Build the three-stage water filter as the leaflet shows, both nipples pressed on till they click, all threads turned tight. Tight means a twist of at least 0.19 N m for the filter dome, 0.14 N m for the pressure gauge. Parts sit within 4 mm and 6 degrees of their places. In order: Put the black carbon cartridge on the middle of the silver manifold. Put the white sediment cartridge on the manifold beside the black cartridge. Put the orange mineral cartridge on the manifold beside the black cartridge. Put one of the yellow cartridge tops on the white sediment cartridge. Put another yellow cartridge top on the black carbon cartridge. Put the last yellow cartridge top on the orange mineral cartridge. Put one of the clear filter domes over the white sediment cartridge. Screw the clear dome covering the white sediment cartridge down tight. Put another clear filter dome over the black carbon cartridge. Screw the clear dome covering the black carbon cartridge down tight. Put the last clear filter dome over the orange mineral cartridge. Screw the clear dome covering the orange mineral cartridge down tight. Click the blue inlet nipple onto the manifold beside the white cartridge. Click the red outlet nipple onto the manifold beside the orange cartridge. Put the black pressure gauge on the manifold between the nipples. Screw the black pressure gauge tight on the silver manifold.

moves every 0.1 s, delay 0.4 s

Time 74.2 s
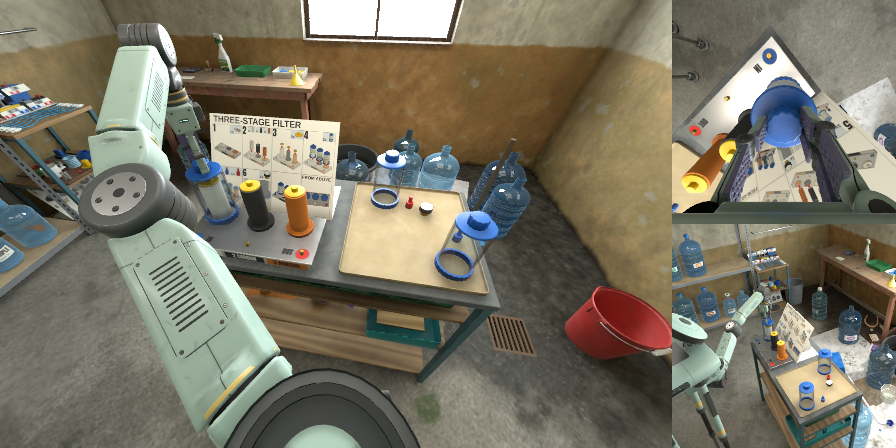C544 R412581391500600500447500585040e437552310

R500501500500557500500
R500501500500557500500
R500501500500558500500
R500501500500557500500
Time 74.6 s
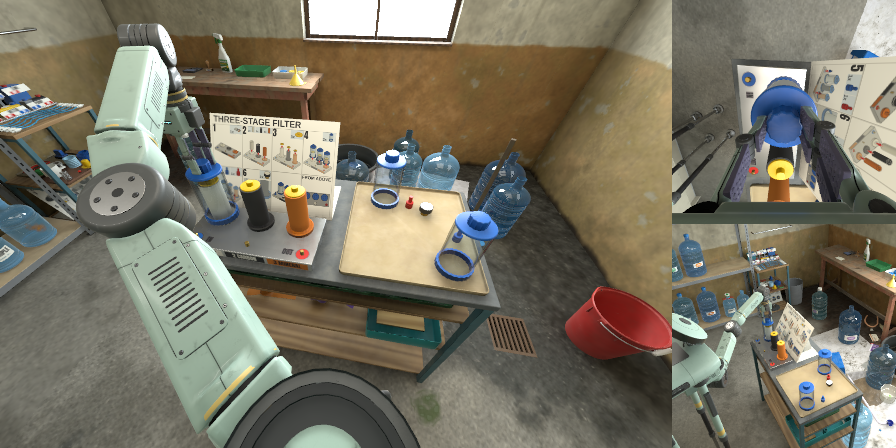C544 R412581391500600500525500597040e437551310

R500501500500557500500
R500501500500557500500
R500501500500558500500
R500501500500557500500
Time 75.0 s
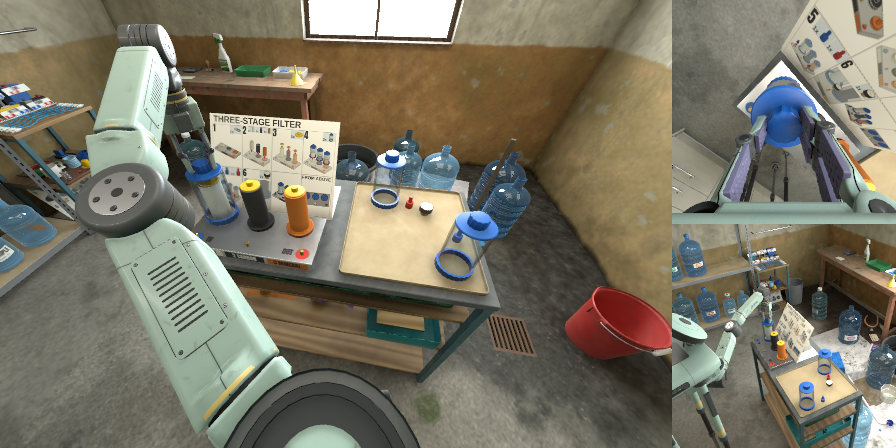C544 R411581391500600500587500548040e437551310

R500501500500557500500
R501501500500557500500
R501501500500558500500
R501501500500557500500
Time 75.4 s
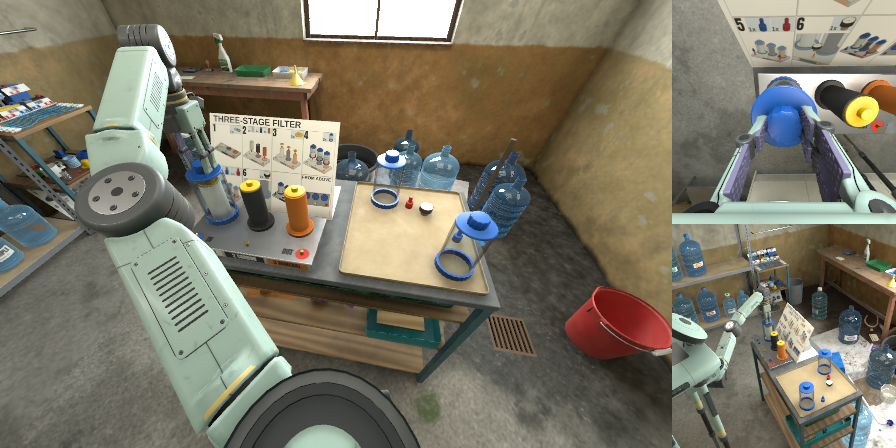C544 R411581391500600500596500471040e437551309

R500501500500558500500
R500501500500558500500
R501501500500557500500
R501501500500557500500
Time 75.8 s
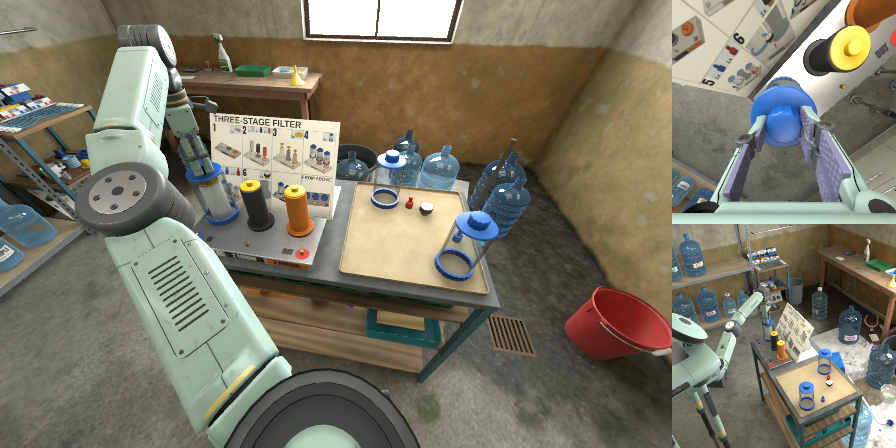C544 R411582391500600500546500411040e437551310

R501501500500557500500
R500501500500551500500
R500501499500541500500
R500501499500526500500
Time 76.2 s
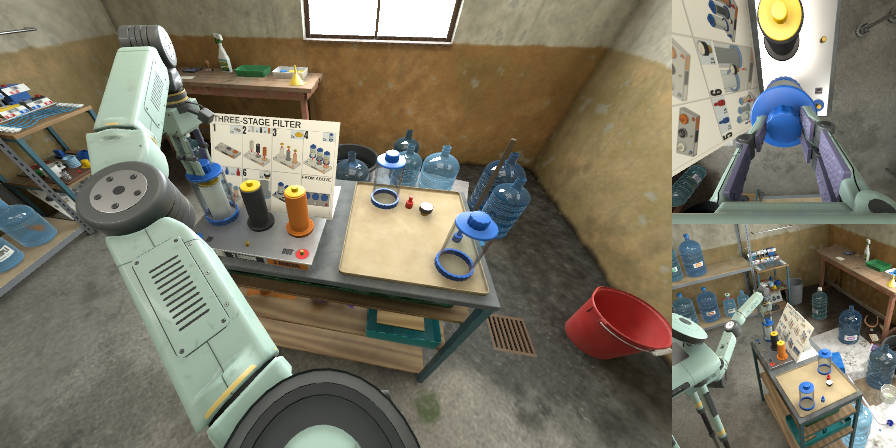C544 R411582391500600500466500406040e437551310

R500501500500512500500
hold
hold
R500501499500488500511
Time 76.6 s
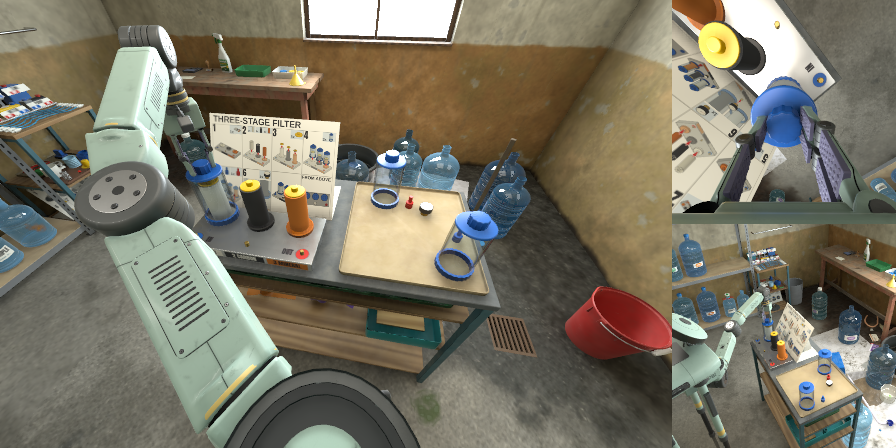C544 R411582391500600500416500446040e437551309

R500501499500475500500
R500501500500459500500
R500500500500449500500e500503501
R500499500500443500500
